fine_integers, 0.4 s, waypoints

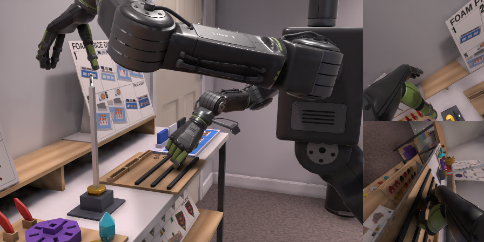R 394 -60 10, 47 -1 -88, 3 100 0, 5, tips 18 32 106, 18 60 108, 7 44 69, -10 40 61, -21 40 55. L 563 191 324, 0 0 -100, -100 0 0, 96, tips 15 12 123, 21 -106 124, 4 -106 125, -13 -107 122, -28 -104 102. Base. Camera 45 958 395, 30 -93 -22, -95 -31 1
39415,-5967,962,343,26482,-85,524,1766,3167,10648,1804,6024,10783,662,4358,6857,-973,3973,6116,-2101,3956,5491,56250,19055,32444,22217,-22183,-17,9600,1503,1197,12309,2112,-10564,12424,398,-10617,12530,-1257,-10692,12153,-2817,-10435,10223,0,0,0

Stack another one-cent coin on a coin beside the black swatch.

39415,-5967,2562,349,26488,-97,111,1806,3320,10501,1875,5648,10633,663,4410,6556,-973,4031,5854,-2119,4053,5299,56265,19011,32447,22220,-22187,-9,9600,1503,1195,12310,2112,-10563,12425,398,-10616,12531,-1257,-10692,12153,-2817,-10434,10224,13,-40,4
